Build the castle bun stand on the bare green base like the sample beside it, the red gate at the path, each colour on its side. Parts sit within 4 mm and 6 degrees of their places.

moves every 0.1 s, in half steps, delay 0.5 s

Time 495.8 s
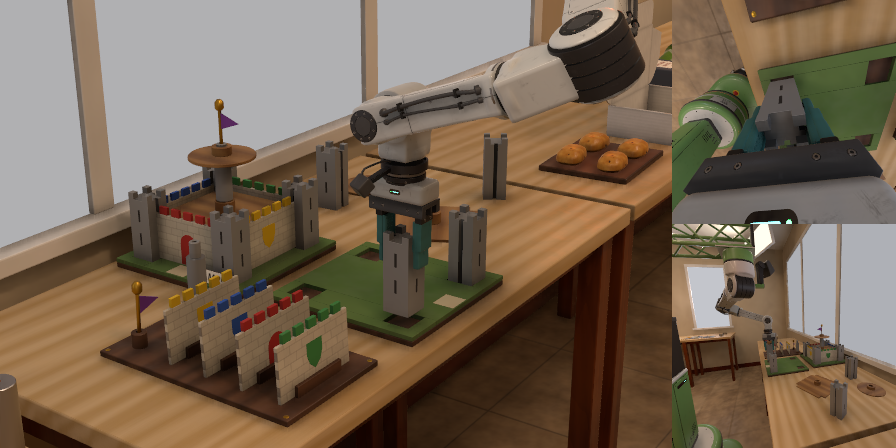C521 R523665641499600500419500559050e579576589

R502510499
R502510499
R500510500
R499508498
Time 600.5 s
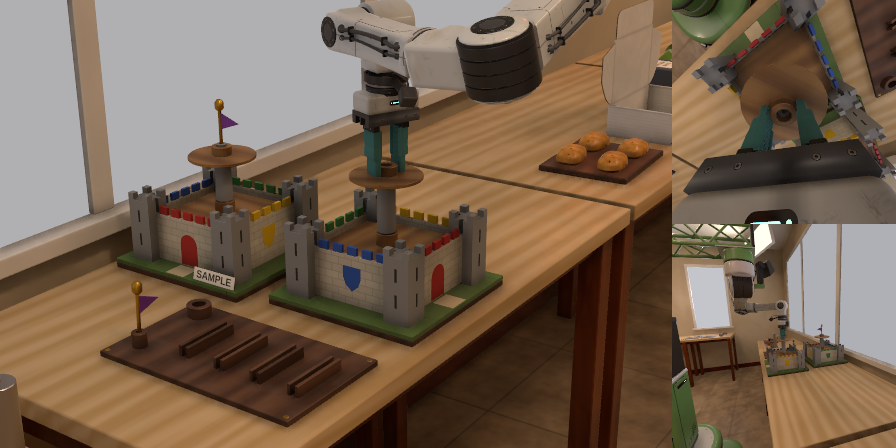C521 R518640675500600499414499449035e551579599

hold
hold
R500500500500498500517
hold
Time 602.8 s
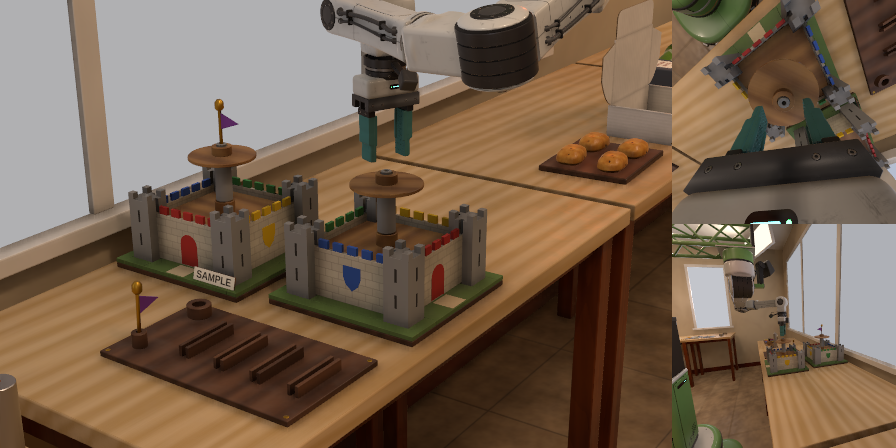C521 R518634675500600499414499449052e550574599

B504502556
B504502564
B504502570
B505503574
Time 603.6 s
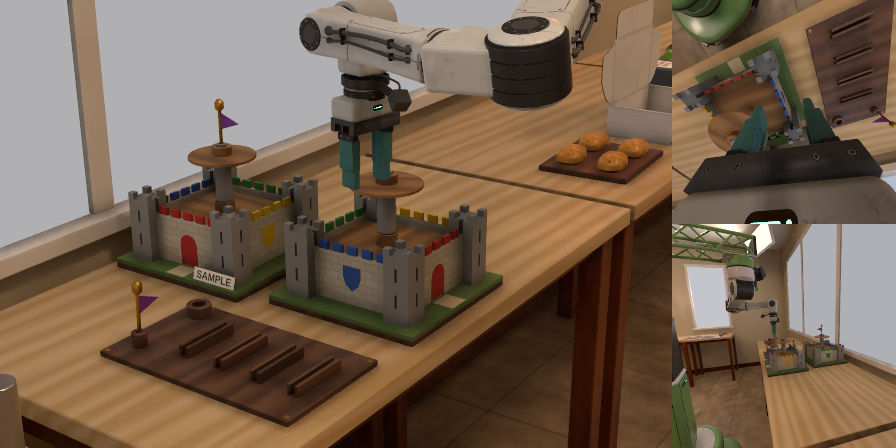C521 R509634635500600499431499428052e559574571

B504502557
B503502548
R500500500 B502501537
B502501524
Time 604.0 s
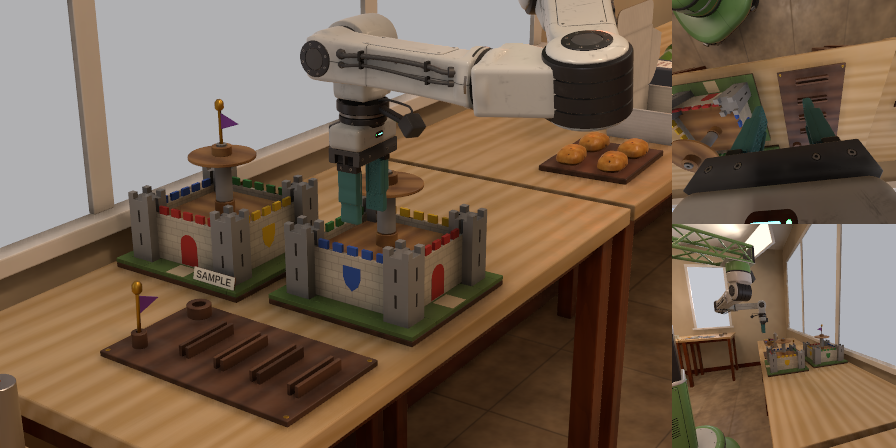C521 R509634601500600499449500414052e573574549

B501500511
hold
hold
hold
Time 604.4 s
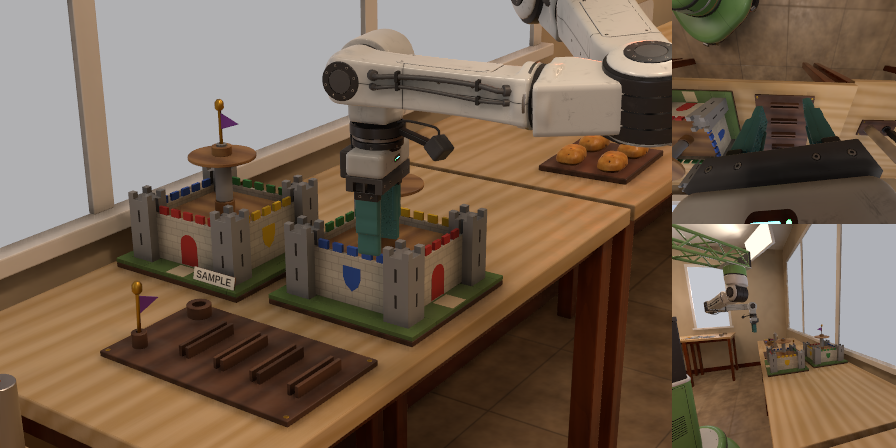C521 R513634578500600500462500408052e585575537

R488512507500502500490
R475528516
R454546525500504500500
R439558534500504500500
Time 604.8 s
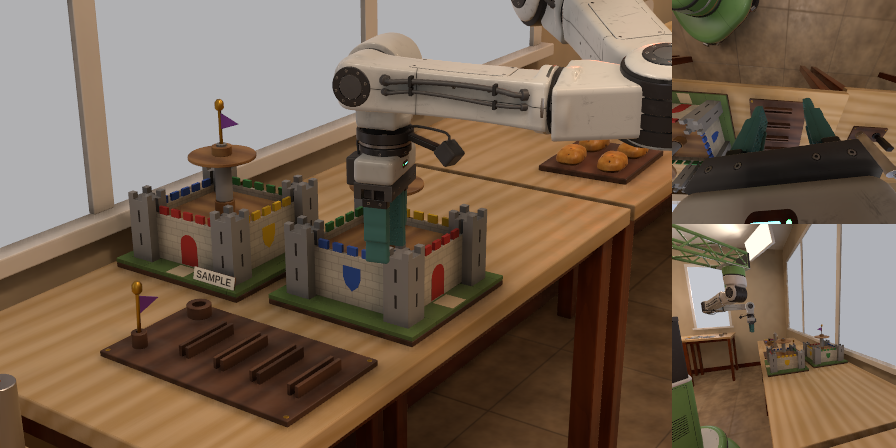C521 R514634575500600499464500407052e586575535

R425566543500506500500
R415564549501508502500
R408554553501508502500
R403542555498508501500e386528533
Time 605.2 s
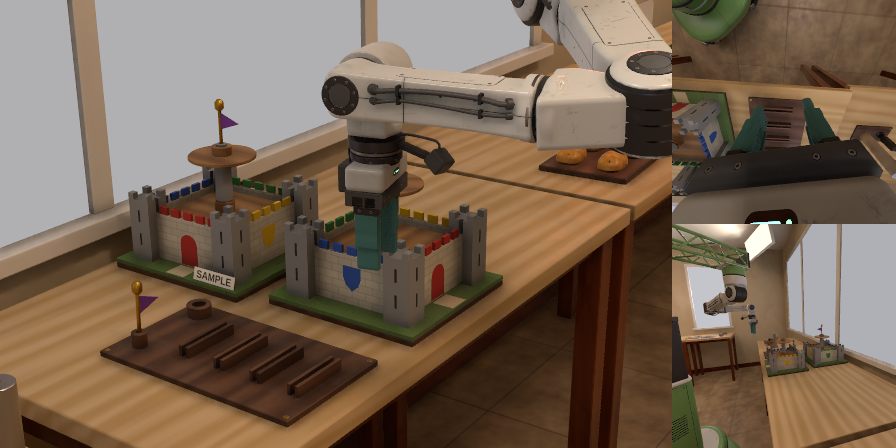C521 R509639578500600500462500407052e579579535

R397528558498508501500e381512537
R396518559501510502500
R396508559501510502500
R394504560501508502500
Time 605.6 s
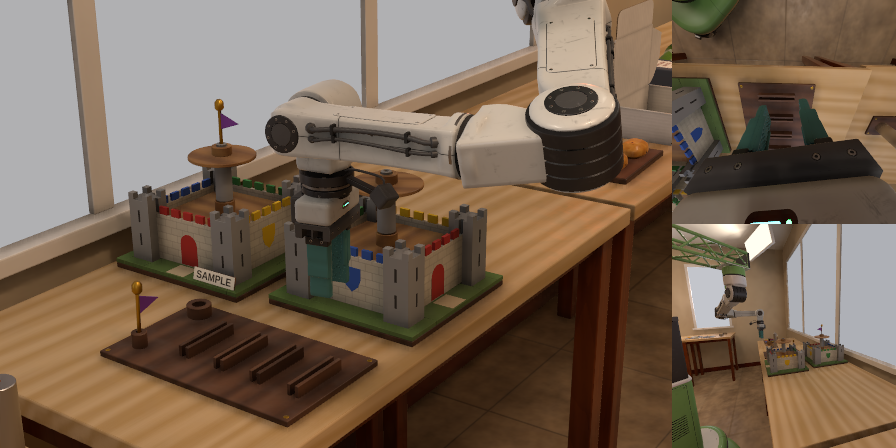C521 R491653588501600500457500410042e558588540

R394502560501508502500
R393500558501510502500e403490569
R393498558499510503500e405486577
R393498558499508503500e411484583
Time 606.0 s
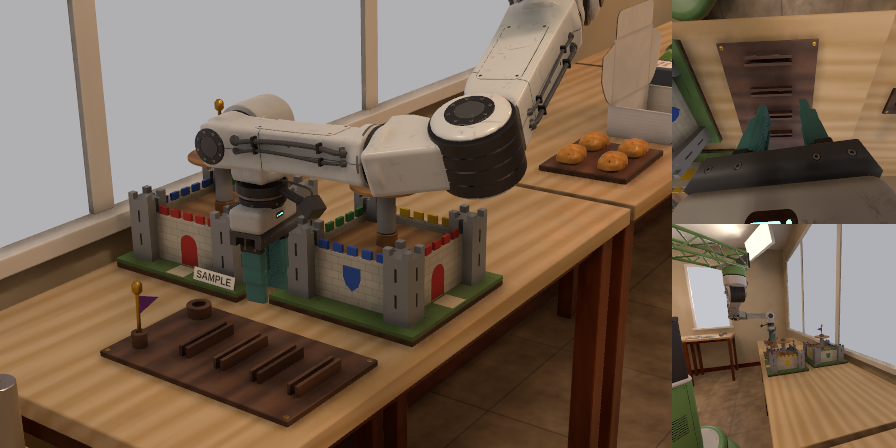C521 R469658600501600500451500413042e533591549

R401500556501508502500
R409500550501508502500
R430498538501506502500
R453496526501504502500
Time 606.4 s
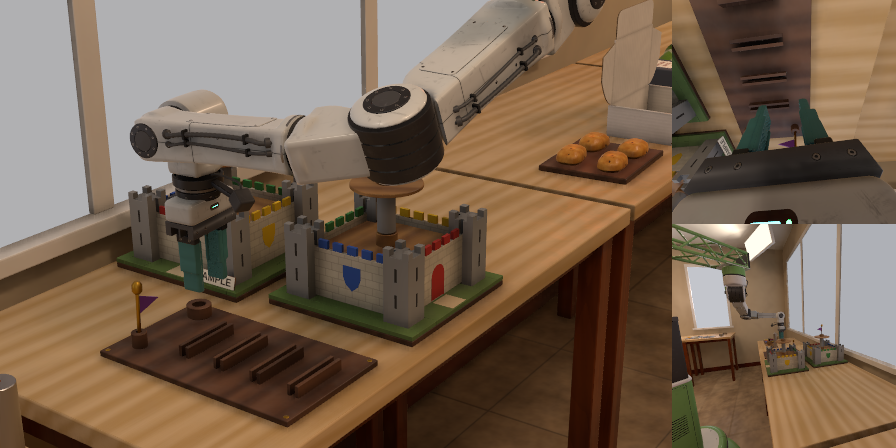C521 R446658613501600500446500416042e512590564

R474496512
R490498503
hold
hold
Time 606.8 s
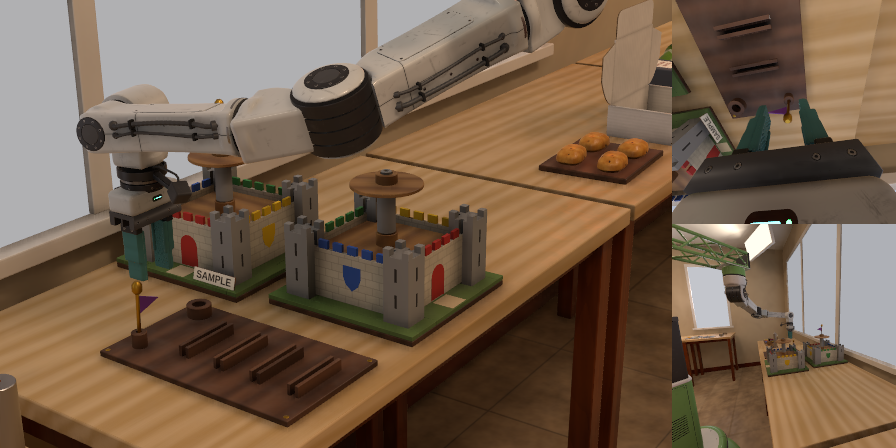C521 R428659624501600500441501419042e497588582

hold
hold
hold
hold
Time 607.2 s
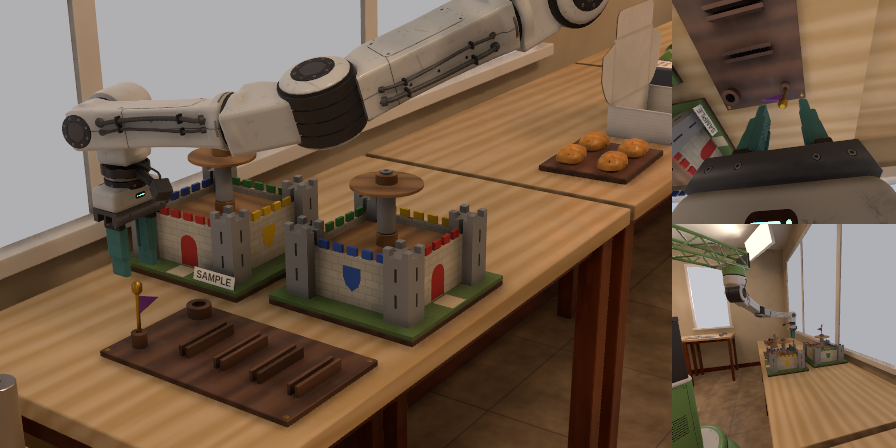C521 R425659625500600500441501420042e495587585

hold
R499498498
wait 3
R497512504
R494526506498500501500
R496538505
R498540501
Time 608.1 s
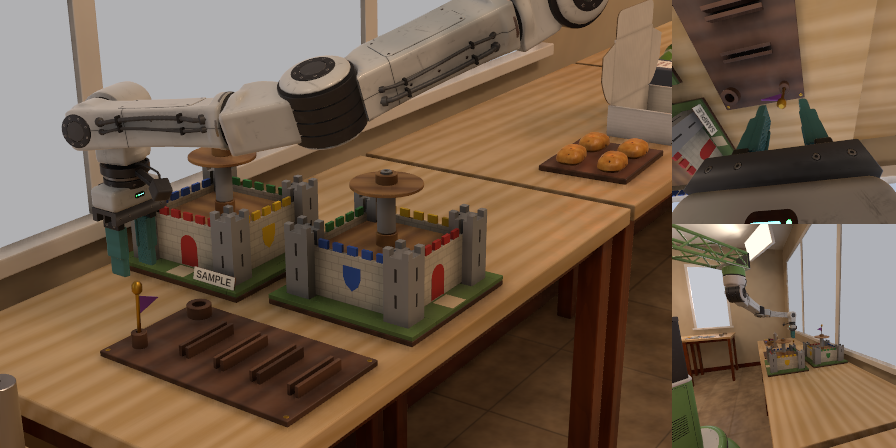C521 R424659625500600501441501420042e495587585

R500538500
R498530501
R500518500
hold
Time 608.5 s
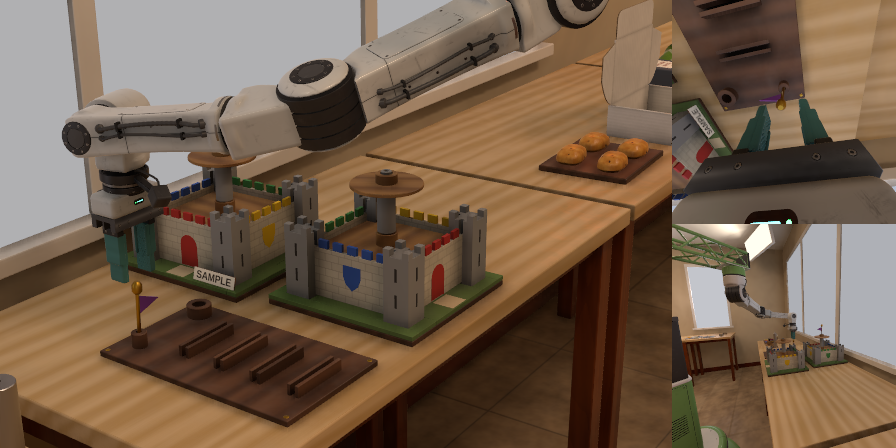C521 R423662626500600500441500420042e495588586

hold
R500500500500500500467
hold
hold
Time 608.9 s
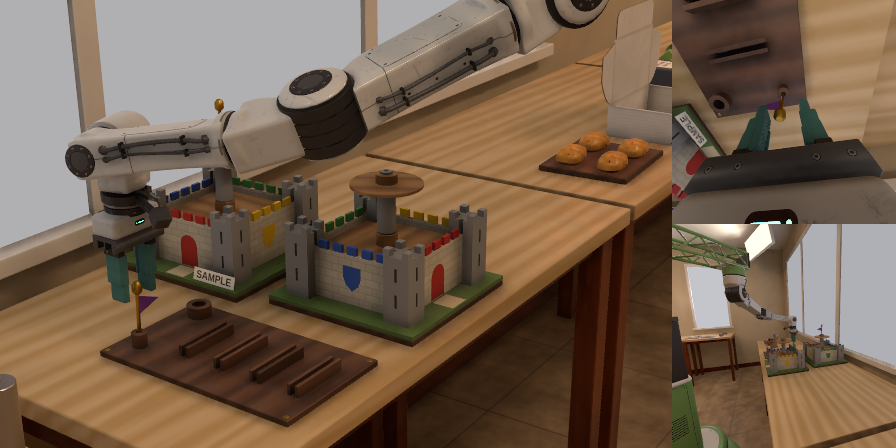C521 R423670626500600500441500420042e495593590

R500498500
hold
hold
hold
hold
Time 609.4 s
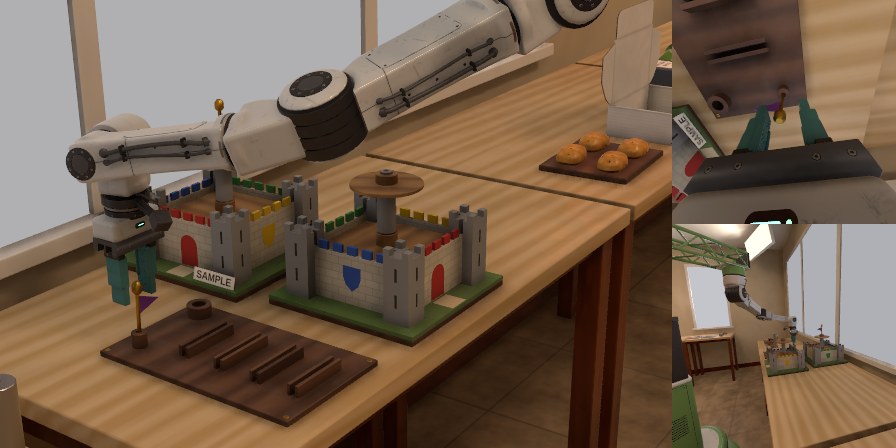C521 R423670626500600500441500420038e495593590

hold
hold
R500480500e498484492
R500462500
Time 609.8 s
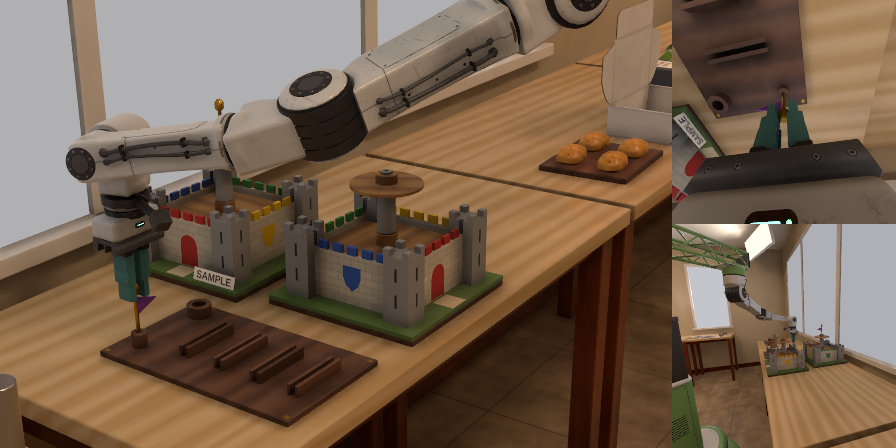C521 R423670626500600500441500420015e495593590

R503456501
R506462503
R521456509
R537448518
R563440532
R585440543e521482454
